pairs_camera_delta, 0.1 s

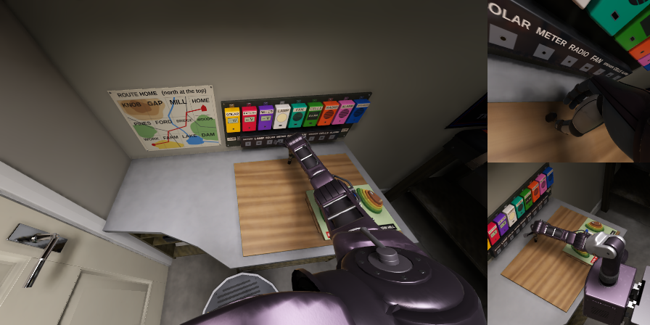R 243 -31 823, 0 64 76, 55 -64 54, 29, tips 13 19 105, 18 60 105, 3 60 105, -11 60 102, -23 62 92. Base. Head -17 50. Camera 679, 0 -64 -77

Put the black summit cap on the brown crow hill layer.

position x=-3 y=+14 z=+20 rotation rx=+0.2 ry=+0.0 rz=+0.0 grip=-1 thumb thumb_x=+0 thumb_y=+0 thumb_z=+0 index index_x=+0 index_y=+1 index_z=+0 little little_x=+0 little_y=+0 little_z=+0 | base forward=+0 left=+0 turn_left=+0.0
